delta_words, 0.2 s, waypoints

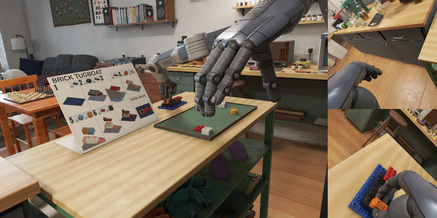R -4 349 1335, 0 100 0, 50 0 86, 14, tips 16 30 125, 24 60 125, 7 59 124, -10 43 55, -22 42 51. L 105 100 362, 0 100 0, 97 0 26, 96, tips 15 12 123, 21 -106 124, 4 -106 125, -13 -107 122, -28 -104 102. Base. Camera 396, -2 29 96, 100 6 0

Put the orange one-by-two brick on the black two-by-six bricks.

R up 10 tipaway 0 open 8t500496500i500506500m500506500r500500501l500500500 L right 0 B500500500
